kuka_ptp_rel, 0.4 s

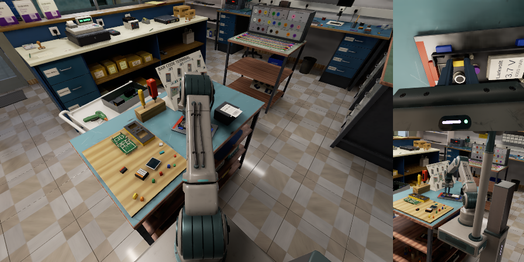R joints 42 55 6 70 -6 55 33, 561 -403 36, 0 0 -100, -93 -38 0, 20. Torso joints 550. Base. Camera -18 94 704, 51 -49 -70, -69 -72 0

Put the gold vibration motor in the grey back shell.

PTP_REL {A1 -0.05, A2 0.25, A3 -0.02, A4 -0.24, A5 0.02, A6 0.04, A7 0.03}
GRIP(30.0)
